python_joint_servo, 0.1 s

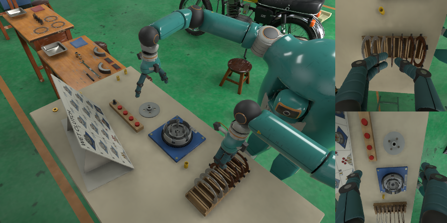R joints 94 77 -68 83 98 -96 -164, 524 -377 202, -1 -1 -100, -98 -19 1, 126, tips 0 -75 146, 12 74 147, -12 74 147. L joints 99 44 -68 100 90 -93 85, 468 50 160, 7 -1 -100, -99 -14 -7, 14, tips 0 16 146, 12 -15 146, -12 -15 146. Torso joints 460. Base. Camera 863 310 848, -36 -59 -72, -86 51 1
right.servo_j([1.637, 1.352, -1.186, 1.443, 1.715, -1.683, -2.857])
right.gripper.move(0.126)
right.move_thumb(0.000, -0.075, 0.146)
right.move_index(0.012, 0.074, 0.147)
right.move_middle(-0.012, 0.074, 0.147)
left.servo_j([1.729, 0.773, -1.184, 1.749, 1.566, -1.618, 1.489])
left.gripper.move(0.014)
left.move_thumb(0.000, 0.016, 0.146)
left.move_index(0.012, -0.015, 0.146)
left.move_middle(-0.012, -0.015, 0.146)
torso.move(0.460)
base.move(0.000, 0.000, 0.000)

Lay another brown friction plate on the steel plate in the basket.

right.servo_j([1.637, 1.354, -1.185, 1.445, 1.716, -1.683, -2.856])
left.servo_j([1.720, 0.763, -1.181, 1.699, 1.607, -1.639, 1.491])
left.move_thumb(0.000, 0.017, 0.145)
